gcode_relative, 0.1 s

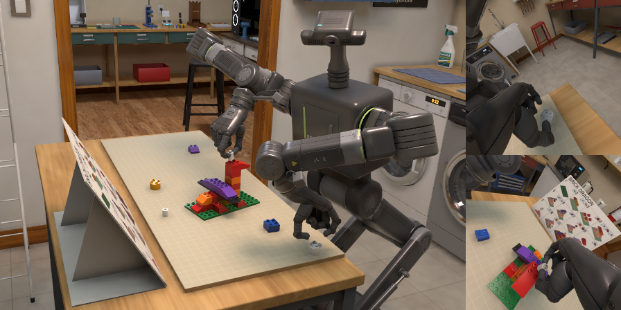R 440 -7 149, 0 0 -100, 95 30 0, 4, tips 18 33 106, 19 59 109, 6 45 63, -10 43 56, -22 42 51. L 413 319 49, 5 20 -98, 96 -27 0, 22, tips 16 -21 107, 17 -72 107, 6 -43 74, -10 -40 66, -21 -39 60. Base. Camera 1183 1042 642, -55 -76 -35, -82 57 4

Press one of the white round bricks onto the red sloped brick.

T1 G91 G1 X0.8 Y-0.1 Z-0.1 A0.0 B0.0 C0.0 S0.0
T2 G91 G1 X0.0 Y0.0 Z0.0 A0.0 B0.0 C0.0 S22.5
